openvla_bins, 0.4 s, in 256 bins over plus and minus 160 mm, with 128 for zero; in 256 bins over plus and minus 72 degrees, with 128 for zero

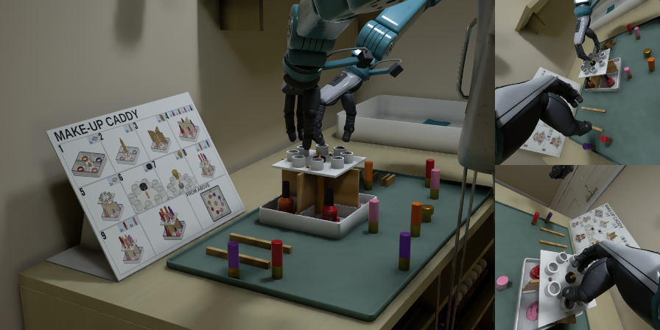R 179 -59 1494, 2 97 26, -95 9 -30, 45, tips 15 16 124, 24 76 125, 7 76 125. L 94 -48 1218, 2 96 29, 21 28 -94, 42, tips 15 -18 124, 23 -75 126, 6 -75 125. Base. Camera 562, -2 -96 -28

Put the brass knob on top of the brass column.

209 134 117 129 120 126 115 128 129 128 127 128 128 128 128 128 128 128 128 128 128 128 111 128 128 128 128 128 128 128 128 128 128 128 128
